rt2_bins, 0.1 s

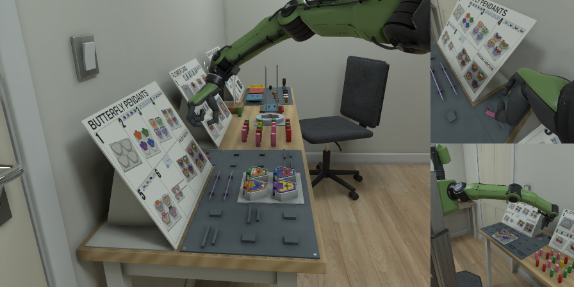R 363 -660 100, -1 24 -97, 100 5 0, 8, tips 18 30 106, 18 64 108, 6 44 74, -10 40 66. Base. Camera 658 392 421, -28 -90 -32, -95 31 -6

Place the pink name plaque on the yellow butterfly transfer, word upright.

0 128 128 121 128 128 128 232 128 128 128 128 128 128 128 128 128 128 128 128 128 128 128
